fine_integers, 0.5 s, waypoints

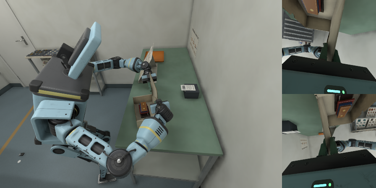R 570 -94 182, 6 88 -47, -100 3 -7, 8. L 574 52 181, -1 -89 -46, 100 -5 7, 11. Base. Camera 397 -709 802, 9 76 -64, 98 -19 -8
56955,-9439,18237,-15461,15284,8536,842,57439,5226,18136,16114,14692,-9087,1122,0,0,0

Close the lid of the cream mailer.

53333,-9237,17104,-15970,12700,5112,0,53725,5326,17083,16521,12092,-5738,558,5,15,0
